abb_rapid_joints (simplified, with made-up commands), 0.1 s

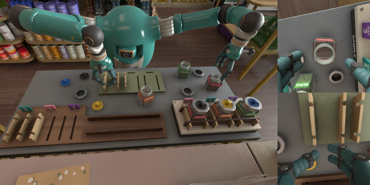R joints 136 68 -90 111 118 -83 -20, 434 -119 90, 0 7 -100, 1 100 7, 15, tips 0 -17 145, 12 15 147, -12 15 147. L joints 128 104 -86 99 -70 104 9, 426 438 129, 1 -1 -100, 97 -26 1, 82, tips 0 50 145, 12 -49 147, -12 -49 147. Torso joints 419. Base. Camera 916 -33 595, -63 9 -77, 10 99 4
T_ROB_R: MoveAbsJ [135.8,67.7,-90.4,111.1,118.5,-83.0,-19.9], v10, fine, tool0;
T_ROB_R: g_MoveTo 14.8;
T_ROB_R: Set_thumb [0.0,-16.7,145.3];
T_ROB_R: Set_index [11.5,15.3,146.5];
T_ROB_R: Set_middle [-11.5,15.1,146.7];
T_ROB_L: MoveAbsJ [127.6,104.4,-85.7,99.4,-69.7,103.8,9.2], v10, fine, tool0;
T_ROB_L: g_MoveTo 82.3;
T_ROB_L: Set_thumb [0.0,50.5,145.5];
T_ROB_L: Set_index [11.5,-48.9,147.0];
T_ROB_L: Set_middle [-11.5,-48.9,147.0];
Set_torso [418.5];
Set_base [0.0,0.0,0.0];

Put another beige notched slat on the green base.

T_ROB_R: MoveAbsJ [134.4,71.7,-91.8,106.7,117.3,-85.7,-28.3], v300, fine, tool0;
T_ROB_R: g_MoveTo 15.1;
T_ROB_R: Set_thumb [0.0,-16.9,145.3];
T_ROB_R: Set_index [11.5,15.0,146.7];
T_ROB_R: Set_middle [-11.5,15.1,146.9];
T_ROB_L: MoveAbsJ [127.8,104.5,-85.6,99.4,-69.7,104.0,9.2], v20, fine, tool0;
T_ROB_L: g_MoveTo 82.7;
T_ROB_L: Set_index [11.5,-49.3,147.0];
T_ROB_L: Set_middle [-11.5,-49.3,147.0];
Set_torso [417.5];
Set_base [-0.2,-0.1,0.0];
